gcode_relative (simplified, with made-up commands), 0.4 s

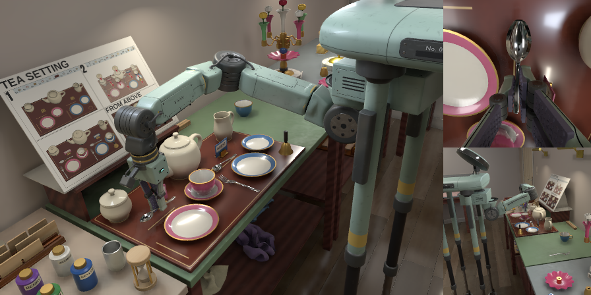R 495 455 55, 2 -8 -100, 98 22 0, 5. Base. Camera -219 843 643, 66 -57 -49, -69 -72 -9

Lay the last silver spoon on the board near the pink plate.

G91 G1 X0.4 Y-1.0 Z-20.2 A0.0 B0.0 C0.0 S0.0
